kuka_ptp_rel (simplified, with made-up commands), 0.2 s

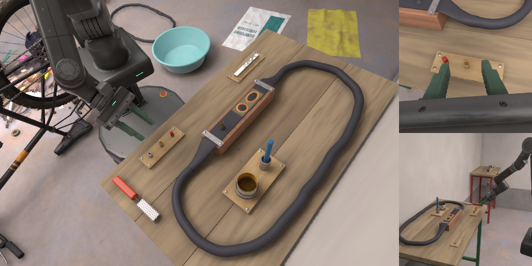R joints 20 30 99 72 38 75, 557 -67 885, 66 38 -65, 50 -87 0, 45. Torso joints 365. Camera 995 -108 1462, -48 23 -84, 57 82 -11

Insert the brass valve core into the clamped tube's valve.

; hold
